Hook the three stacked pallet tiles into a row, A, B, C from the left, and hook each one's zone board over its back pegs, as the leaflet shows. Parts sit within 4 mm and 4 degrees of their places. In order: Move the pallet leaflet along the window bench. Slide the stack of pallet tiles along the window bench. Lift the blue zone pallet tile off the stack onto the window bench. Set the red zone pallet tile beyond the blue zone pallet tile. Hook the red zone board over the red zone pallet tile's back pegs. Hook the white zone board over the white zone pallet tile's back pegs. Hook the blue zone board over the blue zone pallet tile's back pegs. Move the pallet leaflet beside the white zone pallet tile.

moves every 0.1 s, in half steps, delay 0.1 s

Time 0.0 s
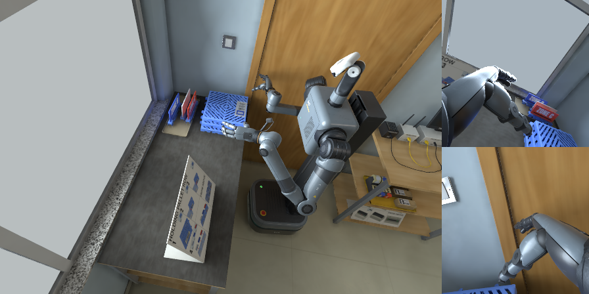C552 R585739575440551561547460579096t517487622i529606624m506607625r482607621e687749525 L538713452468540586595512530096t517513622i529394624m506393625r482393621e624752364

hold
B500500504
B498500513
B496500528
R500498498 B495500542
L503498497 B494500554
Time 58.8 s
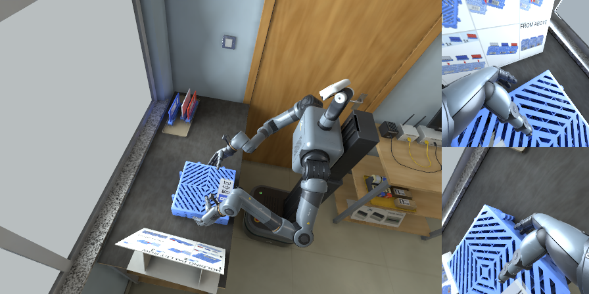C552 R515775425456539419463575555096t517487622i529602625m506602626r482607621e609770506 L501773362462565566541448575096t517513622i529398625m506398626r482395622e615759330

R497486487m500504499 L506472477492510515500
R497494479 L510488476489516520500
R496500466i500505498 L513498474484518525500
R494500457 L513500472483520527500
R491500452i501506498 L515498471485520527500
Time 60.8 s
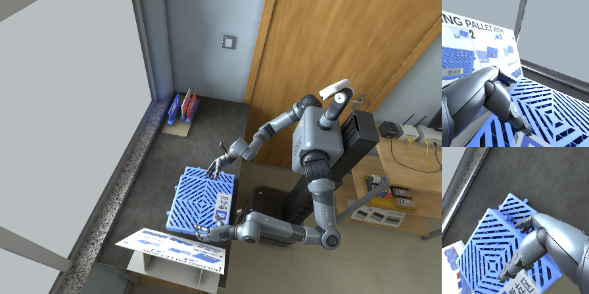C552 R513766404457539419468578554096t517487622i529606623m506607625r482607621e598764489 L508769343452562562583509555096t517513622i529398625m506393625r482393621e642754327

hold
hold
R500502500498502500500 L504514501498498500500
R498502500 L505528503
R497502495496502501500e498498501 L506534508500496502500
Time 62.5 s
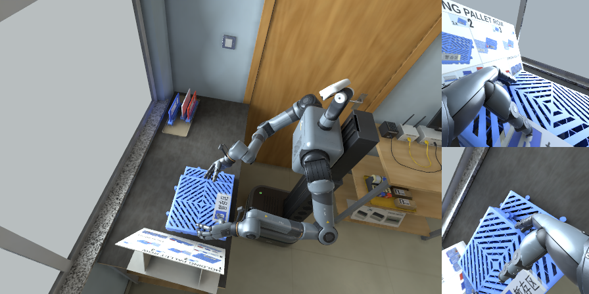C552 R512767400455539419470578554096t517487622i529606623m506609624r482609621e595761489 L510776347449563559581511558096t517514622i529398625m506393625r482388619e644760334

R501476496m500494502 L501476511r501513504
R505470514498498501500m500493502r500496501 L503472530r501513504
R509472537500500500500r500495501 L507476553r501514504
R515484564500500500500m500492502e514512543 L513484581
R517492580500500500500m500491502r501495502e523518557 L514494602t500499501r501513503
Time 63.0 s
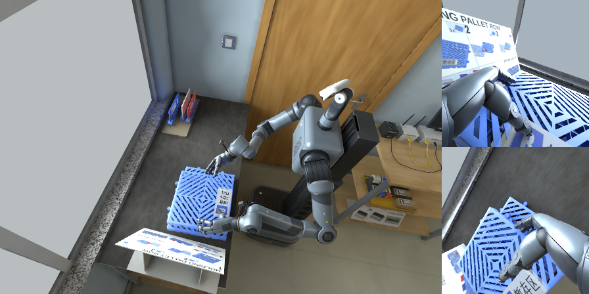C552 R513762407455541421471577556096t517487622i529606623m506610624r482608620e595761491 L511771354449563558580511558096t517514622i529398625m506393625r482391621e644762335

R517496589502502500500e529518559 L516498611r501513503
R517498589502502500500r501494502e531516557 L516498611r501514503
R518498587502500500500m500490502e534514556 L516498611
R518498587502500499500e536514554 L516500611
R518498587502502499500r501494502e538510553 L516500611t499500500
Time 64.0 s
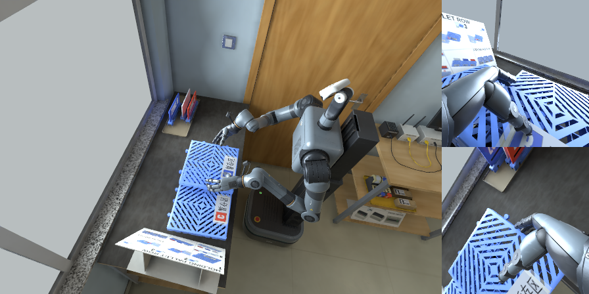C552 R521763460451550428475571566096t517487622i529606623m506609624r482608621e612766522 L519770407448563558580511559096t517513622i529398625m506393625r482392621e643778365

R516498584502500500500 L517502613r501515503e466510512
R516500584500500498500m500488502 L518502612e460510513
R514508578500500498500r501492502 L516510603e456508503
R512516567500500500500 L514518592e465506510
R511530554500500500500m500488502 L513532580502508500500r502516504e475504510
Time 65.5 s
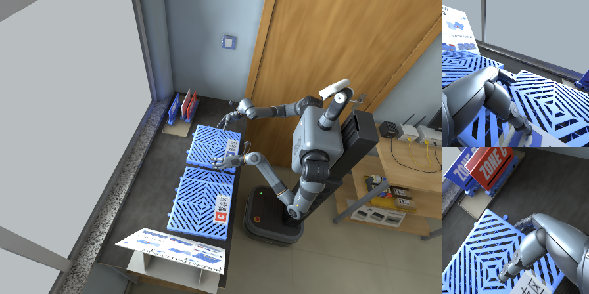C552 R526773497449557435479565573096t517487622i529606623m506608625r482607621e635764538 L525781446449564558581511558096t517513622i529398625m506393625r482391620e629781370

R498520485488496499500r501492501 L502510509497504497500t499500500
R496520484488496499500 L502510509496504499500
R496520483488496499500 L502510507496504499500r502521504
R497518481 L502510507496504499500
R497518481489498501500r501494502 L502512507498504500500
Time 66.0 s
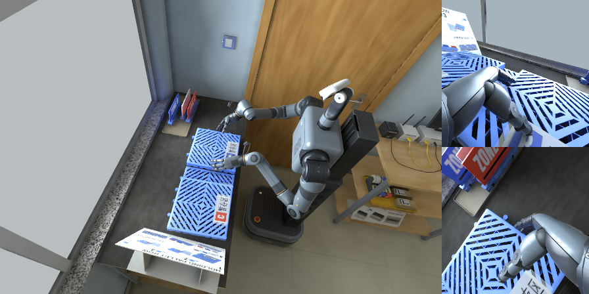C552 R526779496451554432480569570096t517487622i529606623m506607625r482606621e636765536 L525783444450567554580513558096t517513622i529398625m506393625r482392621e628781370

R497516481489498501500 L502512507498504500500r502521504
R499512479 L502510507
R499508481 L502508507
R499504481m500486502 L502508507504506501500r502521503
R499502481496498501500 L502508509
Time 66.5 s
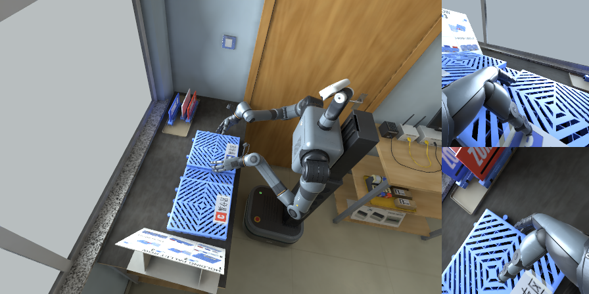C552 R525782495451553431480570568096t517487622i529606623m506607625r482606621e637767535 L525786443450569552580514558096t517513622i529398625m506393625r482393621e629781370

Rr501494502 L502508509506504500500
R499500481496498501500 L503508511r502520503
R499500481496498501500 L503508511504504499500t500499500
Lr502519503
hold
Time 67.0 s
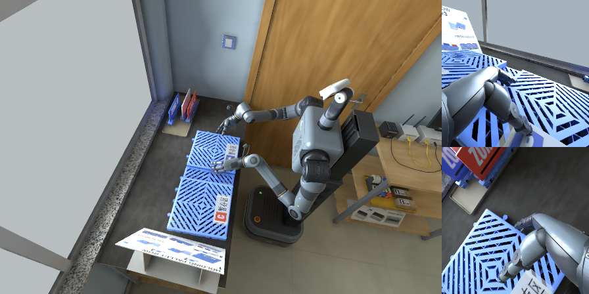C552 R526783495451555432480569570096t517487622i529606623m506607625r482607621e637767535 L525787443449568554580513559096t517513622i529398625m506393625r482394621e629781369

hold
Lr502519504
Rr501495502
hold
Lr502519504
hold
Lt499499500
hold
Rm500485502 Lt499498500r502519503
hold
Lt499497501r502519503
hold
Lt499496501
hold
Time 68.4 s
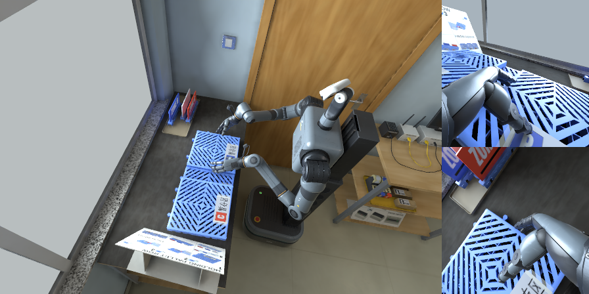C552 R526783495451555432480569570096t517487622i529606623m506607625r482607621e636767535 L525787443449568554580513559096t518511622i529397625m506393625r482393621e629781369

Rr500495501 Lt499497500
Lr502518503
Rm500485501
hold
Lt498499500
Rm500485502 Lr502518504
hold
hold
hold
hold
hold
hold
hold
Rm500485503
hold
Rr500496501
hold
Rm500484502
Lr502519503
Lt498499500
hold
hold
Lr502519504
hold
Rm500483502
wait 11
Rr500496502 Lr502520504
hold
hold
hold
Rm500483502
hold
Rr500496501
hold
hold
hold
hold
Rr500496500
Lt497499500
hold
hold
hold
hold
Rr500496502
hold
Rm500482502
Rr500496501 Lt498499500
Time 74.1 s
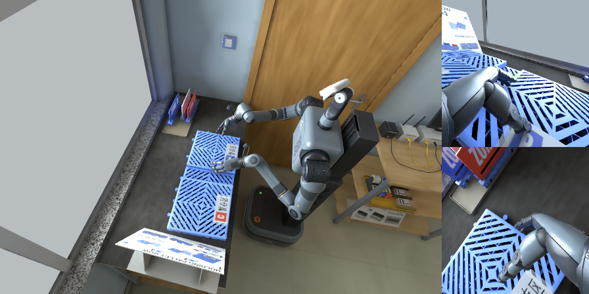C552 R526783495451555432481569570096t517487622i529606623m506607624r482607621e636767535 L525787443449567554580513559096t517509622i529396624m506393625r482393621e629781369

hold
hold
hold
hold
Rr500497501
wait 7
Rr500497502
hold
R498498485 L501506511
R497498487489498501500 L501500513500506498500
R497496487r500496501 L501498513498506500500
L501498513500504500500r502520503
R498498483m500483502r500496500 L501500513
R498500483 L501504511
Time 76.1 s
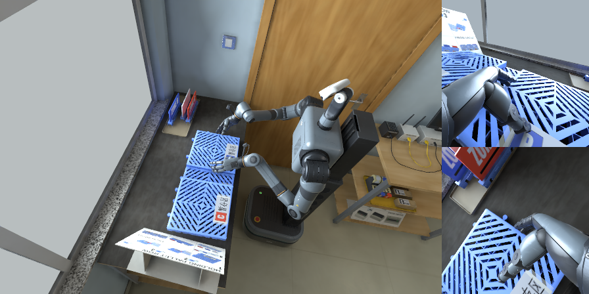C552 R525782495451554431481570569096t517487622i529606623m506607624r482607622e637767535 L525786443450569552580514559096t517509622i529396624m506393625r482393621e629781370

R498500483495498503500 L503506511506506500500t500499500
R499500481 L503508511
R499500481496496501500 L501506511
Lr502519503
Lr502518503
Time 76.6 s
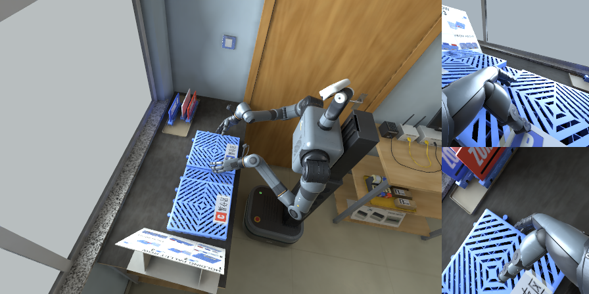C552 R525783495451555432480569570096t517487622i529606623m506607624r482607621e636767535 L524787443450568554580513558096t517508622i529396624m506393625r482394621e629781369

hold
L503506511504504499500
hold
Lt500500501
Lr502518503
Lt501500500
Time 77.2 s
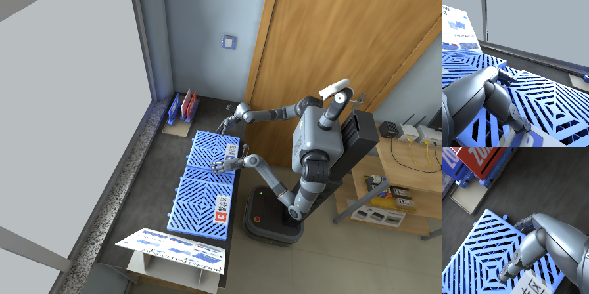C552 R525783495451555432480569570096t517487622i529606623m506607624r482607621e636767535 L524787443450568554580513559096t517508622i529396624m506393625r482394621e629781369

Rr500496502 Lr502517504
hold
L501504511t499503500
Lt499504500
Lt499504500
Lr502518503
Rr500496501
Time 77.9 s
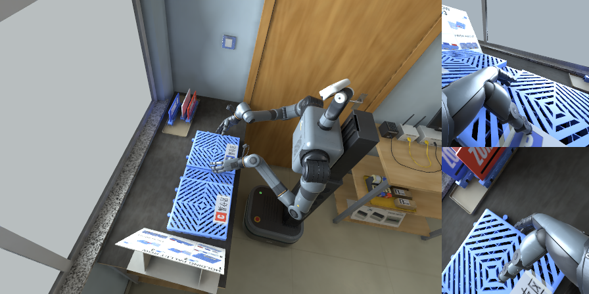C552 R525783495451555432480569570096t517487622i529606623m506607624r482607621e636767535 L524787443450568554580513559096t517513622i529396624m506393625r482393621e629781369

hold
R498498485 L502504509
R499498487 L500504506e494498490
R500498492r500496500 L500504502
R499498496m500484502 L500504498502504499500
R499500496r500498500 L500506498
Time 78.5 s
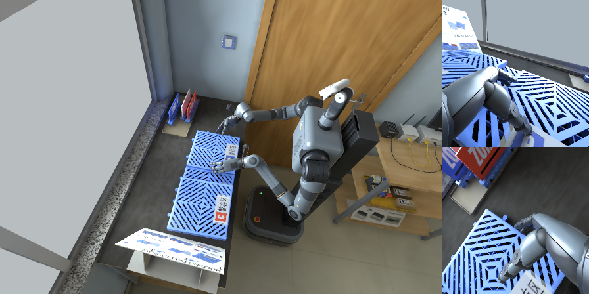C552 R525783495451554432480569569096t517487622i529606623m506605625r482605621e637766535 L524787442450567554580513558096t517513622i529396624m506393625r482396622e629781368

R500500498m500487502 L500506498500504498500r501514502
R500498498m500489501r500502500 L500508498498502500500r501512502
R500498498m500491501r500503500 L499508496496502499500r501510502
R500498500m500493501 L501510496494502499500r501508502
R501498502m500495501 L501510496494500499500r501506501
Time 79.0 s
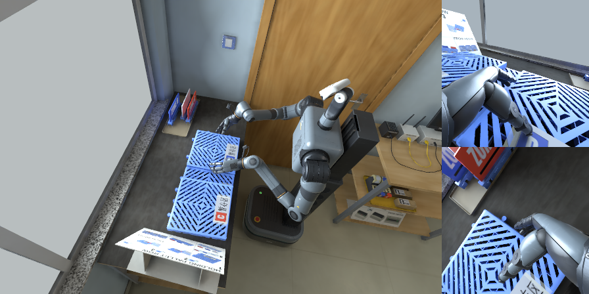C552 R526783497451553431480570568096t517487622i529606623m506600626r482606621e637766535 L524787441450569553581516557096t517513622i529396624m506393625r483401623e629780367

R501486504m500497500 L501498496494500499500r500503501
R500464506m500499500 L499474496499500498500r500501500
R502448509m500506499 L497450497r500495499
R502440509m500509499 L497438497505500497500r499491498e482502508
R499448489m500508498 L486440482r499491498
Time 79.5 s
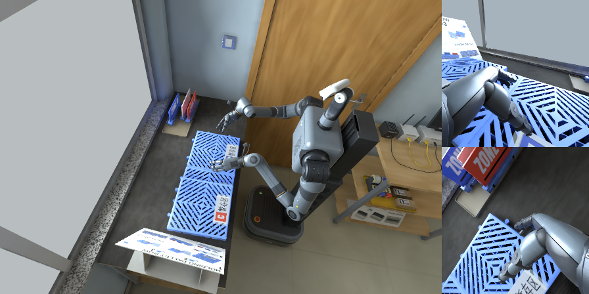C552 R526774498452552430479571567096t517487622i529606623m506600626r482607621e636765537 L524780440450570551581517556096t517513622i529396624m506393625r483401623e627781368

R494466459498500501500m500505499 L466448461504500499500
R488484431496498501500e465504485 L451460440
R486494416e460506478 L445470424504500501500
R485496410496498501500e458508471 L447480413
R488498408496496501500 L456492405502500500500
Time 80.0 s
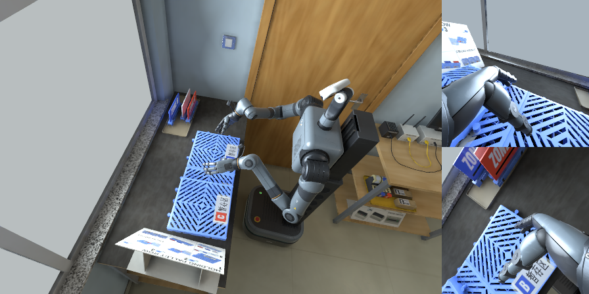C552 R523768483452550428478572565096t517487622i529606623m506607625r482607621e628765534 L513769426451568554582514556096t517513622i529396624m506393625r482393621e620780364

R488498408496496501500 L461498400502500500500e506480444
R487498410495498503500 L463498398504500501500e508478442
R485498410495498503500 L468500397e513476446
R486498408496498501500 L476500399502498500500e517474449
R488498408496498501500 L484500399504498501500e523472448
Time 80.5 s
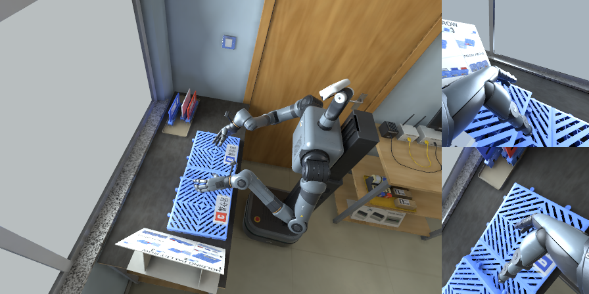C552 R520767458453547425476575562096t517487622i529606623m506607625r482607621e616767524 L503768399451567556582512556096t517513622i529396624m506393625r482393621e621774350

R488498408494498500500 L491500397
R486496408494498500500 L497498394501500502500
R486496408495498503500 L504498394502500500500
R486498408495496503500e465490450 L509500395504500501500
R486498408496496501500e465486450 L514502394504500501500
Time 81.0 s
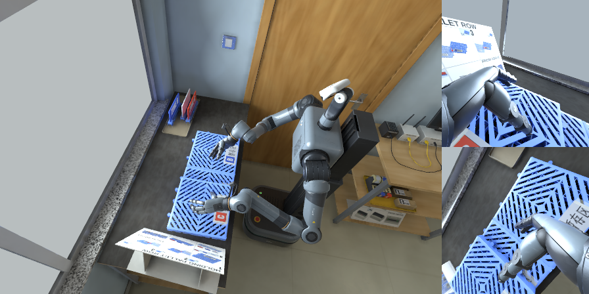C552 R516766432455543422473578557096t517487622i529606623m506607625r482607621e606767509 L501768371451565558582511556096t517513622i529396624m506393625r482393621e629765336

R486498408496498501500e466486444 L521510398
R486498406496498501500e469484441 L528520404502500500500
R488498417496498501500e474484448 L530526419504500501500
R491496436496498501500e481488460 L529524441
R495498464e491492477 L519516466
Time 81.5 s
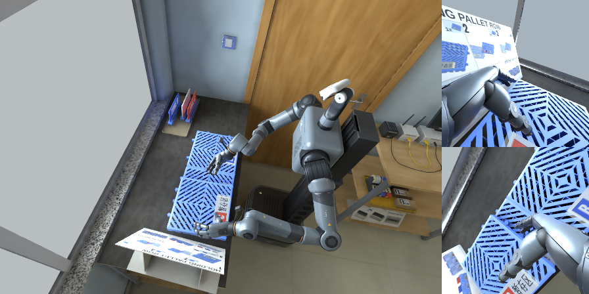C552 R513765408457539419472580554096t517487622i529606623m506607625r482607621e597762495 L508773346451562561582510556096t517513622i529396624m506393625r482393621e641752325

R497498489498500501500
hold
hold
R500502500 L502502500
R502512499501500502500 L502512500
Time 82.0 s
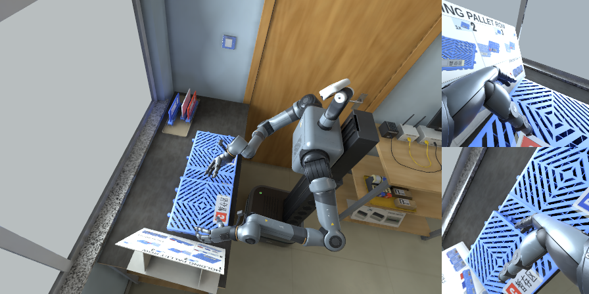C552 R512765405457538418471580552096t517487622i529606623m506607625r482607621e596761492 L509774343451563560582510556096t517513622i529396624m506393625r482393621e644749324

R503524497 L501522504
R503536497503498505500 L500532506500498500500
R505542495502498507500 L500538508
R504532493503498505500 L501530511500498500500
R501516488501498502500 L503516513
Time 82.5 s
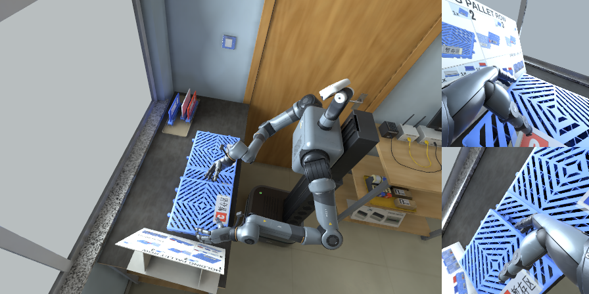C552 R513773404456538419467578554096t517487622i529606623m506607625r482607621e598764492 L510781344450563560581510557096t517513622i529396624m506393625r482393621e644753327

R498504485500500502500 L502506515
R498502485 L502502515
R499500485 L503500513
R499500487 L501500513
hold
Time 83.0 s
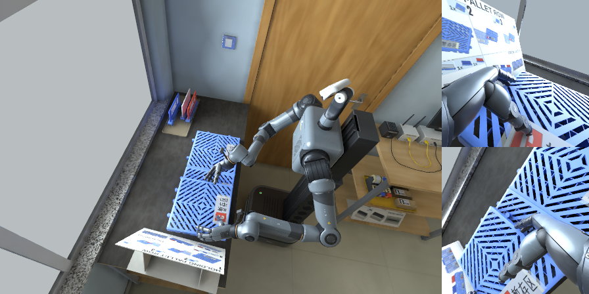C552 R513774400456538419467577555096t517487622i529606623m506609624r482608621e598764490 L510783347450563559581510558096t517513622i529396624m506393625r482388620e645757330

R500500492m500497501 Lr501507502
Rm500496501 Lr501509503
L501500504500502502500r501510503
Rm500495501r500498500 Lr501511503
Lr501512503
R501498494m500495501r500498500 L499496506r501512503
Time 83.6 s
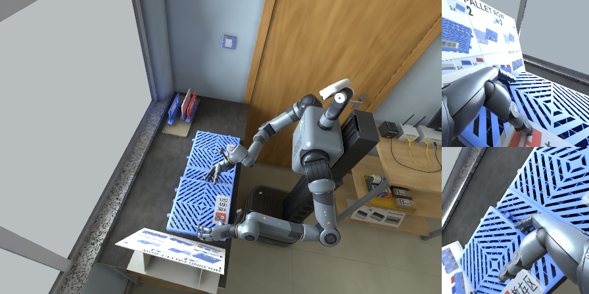C552 R512774400456539419467576555096t517487622i529606623m506609624r482608621e598763490 L510783348449563559581511558096t518513622i529396624m506393625r482388619e645757331

R501488494m500494502r500497501 L500486506r501513504
R503474497e491494504 L500474510r501513504
R506466510498498501500m500493502 L504470526
R507468531500500500500m500492502 L507470547r501512503e502508509
R512478559500500500500m500491502r500496502 L512480577r501512503e503526530
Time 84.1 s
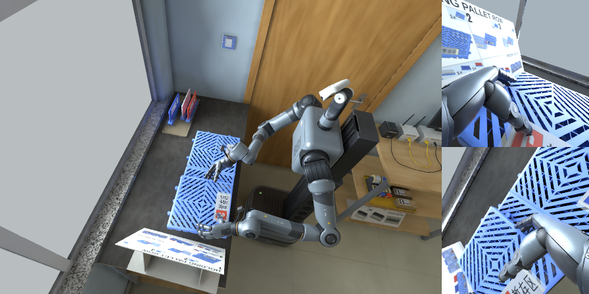C552 R513770403455540420467576556096t517487622i529606623m506610624r482609620e596763491 L511778350449563559580511558096t517513622i529396624m506393625r482391620e645757331

R517490582502500500500r500495502 L514490600r501512503e502544550
R518496593502502499500m500490502 L515496613r501513503e502550560
R516496595502502499500m500490502 L515498615e499546564
R516498593504500499500m500490502 L517498613e498542565
R518498593504502499500m500490502r500495501 L517498613e498538567
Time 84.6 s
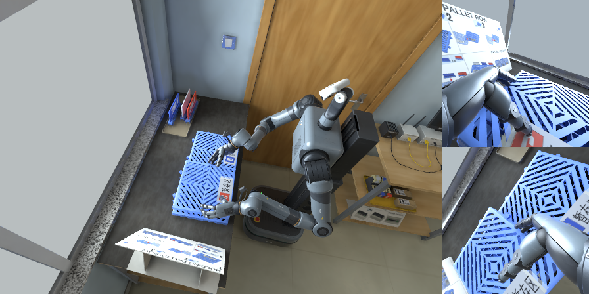C552 R516768428454545424470573561096t517487622i529606623m506609624r482608621e602766505 L514777375449563558580511559096t517513622i529396624m506393625r482393621e646768344

R518498593502502500500m500489502 L517498615e495532569
R518498593502500500500 L517498615e495528569
R516498593504502499500 L517498615r501512503e494522565
R516496593504502499500 L517500615t499499500e488516540
R517496591502500499500m500489501 L517500615e479510519
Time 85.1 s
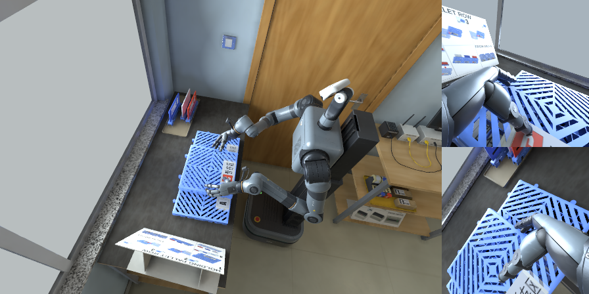C552 R521769455451550429473569567096t517487622i529606623m506608624r482607621e613766522 L519776403449563558580511559096t517513622i529396624m506393625r482393621e646777363

R517498591502500499500 L517500615502504500500e470510513
R517498591502502500500 L519500616r501513503e462510511
R516498593504502501500 L519500616e452512509
R516498593504502499500 L517500615e445512513
R515498590502502499500m500489502 L517500613e433510512
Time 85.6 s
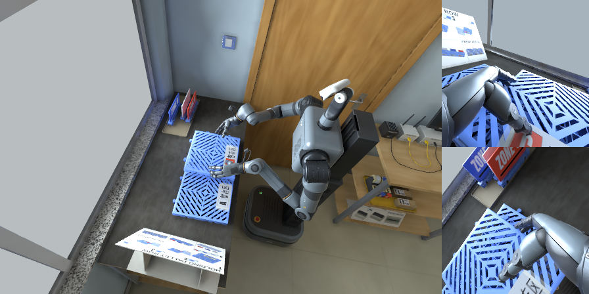C552 R525769483450555434475564572096t517487622i529606623m506607624r482607621e626764535 L523776432448563558580511559096t517512622i529396624m506393625r482392621e638780368

R515498590502500499500 L519500614e423508512
R515498590502500500500 L519500614e419504521
R515498590502502500500 L517500615r501514503e410500529
R515500590504502499500 L519498616t501500500e401494533
R515500590504502499500 L519500614t501499500e399488541
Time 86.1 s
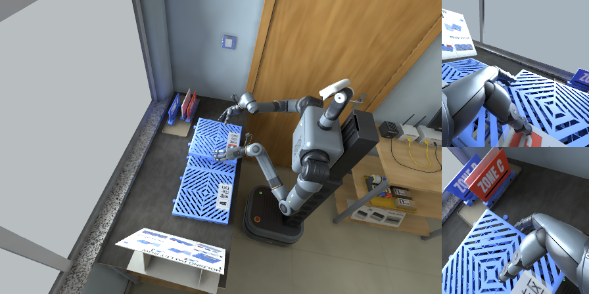C552 R529769511448560439478560577096t517487622i529606623m506608624r482607621e639758544 L527776460448563558580511559096t517512622i529396624m506393625r482392621e618782374

R515500590502502500500m500488503r500496502 L517500613e401480552
R515498590502502500500 L517500613r501515504e420476567
R515498590502502499500 L519498614t500499500e453478581
R513500590502500499500 L520498612t499498500e480482590
R512502585502500500500m500486502 L521500608t499498500e477476585
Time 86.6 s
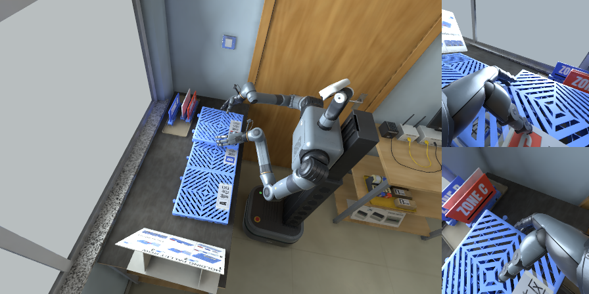C552 R533770538447564445482555581096t517487622i529606623m506609625r482608621e649753550 L531777488448563558580511559096t518511622i529396624m506393625r482392621e597777390

R511504579502502500500r501494501 L518504601502504500500t499497500r502516503e461464575
R511508573m500485502 L516508595e455456567
R510512566 L515510588r502517503e457454564
R510514560498498501500 L515512582e465454559
R507512547m500485502 L512510567e473460549
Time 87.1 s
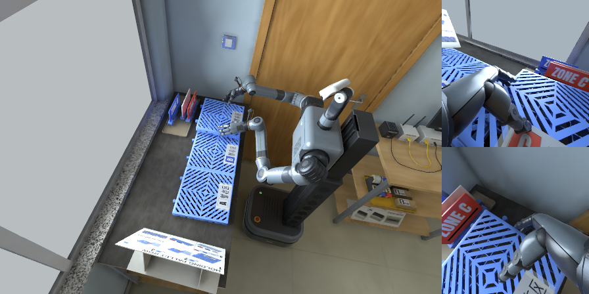C552 R536773561447566448483552584096t517487622i529606623m506608624r482607621e654749552 L535779512448563557580511560096t518508622i529396624m506393625r482392621e588768410

R503510530 L510506550e483468535
R500504508 L507502529r502517503e489482518
Rm500485502
hold
hold
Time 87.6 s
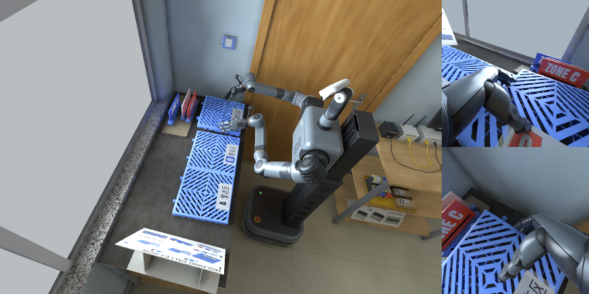C552 R537774569446567448483552584096t517487622i529606623m506608624r482607621e655748553 L536781519448563558580511559096t518508622i529396624m506393625r482393621e584761417

Rm500484502 Lr502517504
hold
R497500487
L504496509
hold
hold
hold
Rm500484502 Lt499500500
hold
hold
Rm500483502 Lr502517503
hold
hold
hold
hold
hold
hold
hold
hold
hold
hold
hold
Rm500483502
hold
hold
Rm500482502
hold
hold
Rr500496501
hold
hold
hold
hold
hold
hold
hold
Rr500497501
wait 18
Rr500497501
hold
hold
hold
hold
hold
hold
hold
hold
Lr502517502
hold
hold
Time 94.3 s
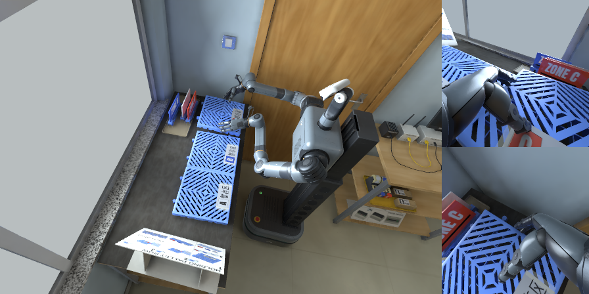C552 R537774569446567448483551584096t517487622i529606623m506607624r482607621e655748553 L536781519448563558580511559096t517508622i529396624m506393625r482393621e584761417

hold
Lr502517504
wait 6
Rr500498501
hold
Rm500482502 Lt500500501
Rr500497501
hold
Lr502517504
Lt500500499
hold
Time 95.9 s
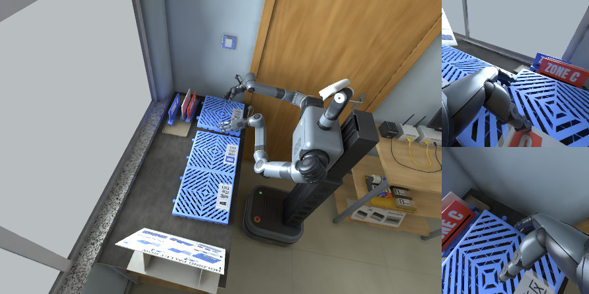C552 R537774569446567448483551584096t517487622i529606623m506607624r482607621e655748553 L536781519448563558580511559096t518508623i529396624m506393625r482393621e584761417

Lt500499500
Rr500497500
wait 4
Lr502518504
hold
hold
Rr500498501
hold
Lr502519503
hold
Lt499500500
hold
R497500487496498501500
Lr502517503
hold
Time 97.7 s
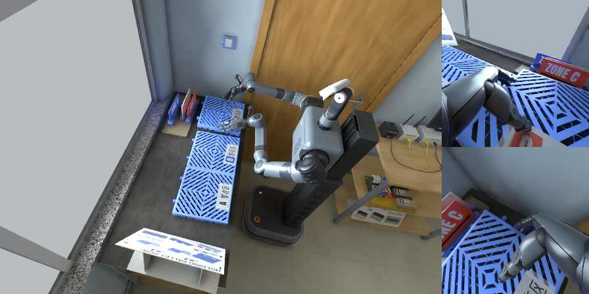C552 R537774569446567449483551584096t517487622i529606623m506607624r482607621e655748553 L536781519448563557580511559096t518508623i529396624m506393625r482394621e584761417

R498500485
Rm500481502
Lr502516503
Rr500497501
hold
hold
Lr501516503
Lr501515503
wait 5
Lt500501499
hold
hold
hold
hold
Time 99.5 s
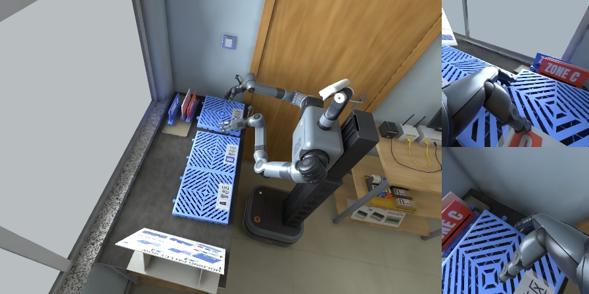C552 R538774569446567449483551584096t517487622i529606623m506607624r482607621e655748553 L536781519448563558580511559096t518508622i529396624m506393625r482393621e584761417

Lr501515503
hold
hold
hold
hold
hold
hold
hold
hold
hold
hold
hold
Rr500498501
hold
hold
hold
hold
Rr500498500
hold
hold
hold
Rm500482502
hold
hold
hold
hold
hold
hold
hold
hold
hold
hold
hold
Rr500498501
Lr502516503
hold
Lt499500500
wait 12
Rr500497500 Lt500501500
Lt500501500
hold
hold
Rr500498501
Lr502517504
Lt500499500
hold
hold
hold
Lt499500500
hold
Lr502518503
Rr500498501
hold
hold
hold
hold
hold
hold
hold
hold
hold
Lr502516503
hold
hold
hold
hold
hold
R498508485492498498500 L504500507499504498500
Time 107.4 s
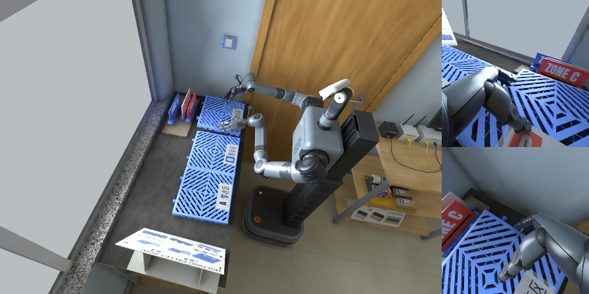C552 R538774569446567449483551584096t517487622i529606623m506607624r482607621e655748553 L536781519448563557580511559096t517508622i529396624m506393625r482393621e584761417

R496518484489498495500 L505502505495504495500e491490504
R496524484487498495500 L507504506493504494500
R496524484487496495500 L505504505493504494500e488488505
R496520483486496497500 L505506505495504495500t501500500
R496520483488498499500 L505506503497504497500e487490501
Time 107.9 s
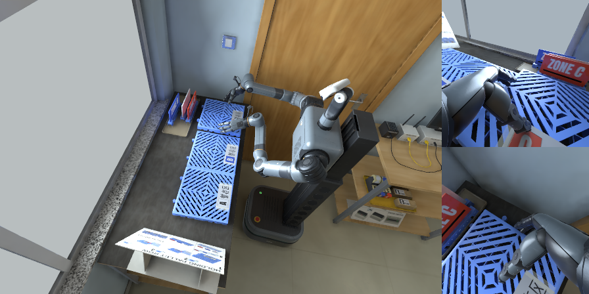C552 R537779568450566444485557581096t517487622i529606623m506607624r482607621e653748553 L537782518451569553580512559096t517508622i529396624m506393625r482393621e583760418

R497520481 L505510503e485488501
R497518481492498500500 L501510502498504500500e486490499
R497516481r500498500 L503510505t499500500e488492499
R496512483 L503506505e490494500
L504502507e494494499
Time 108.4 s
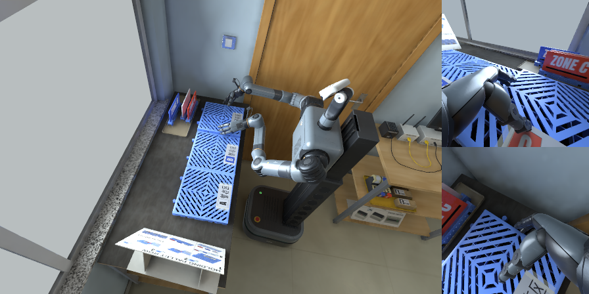C552 R537784567451565442486560579096t517487622i529606623m506607624r482607621e652750552 L536786516451571550580513559096t518508622i529396624m506393625r482393621e579757418

hold
Lt499501500
Rr500498501 Lt499500500
hold
hold
hold
hold
hold
hold
hold
Lr501516503
hold
hold
hold
hold
Lt499500500r501515503
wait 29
Lr501514503
hold
hold
hold
hold
hold
hold
hold
hold
hold
hold
hold
hold
hold
hold
Rm500481502
hold
hold
hold
hold
hold
hold
hold
hold
Rr500498501
hold
hold
hold
hold
hold
hold
hold
hold
Lt500501500
Lt500501500
Rm500482502r500498500 Lt500501500
Lt500499500
Lt500499500
L502500507
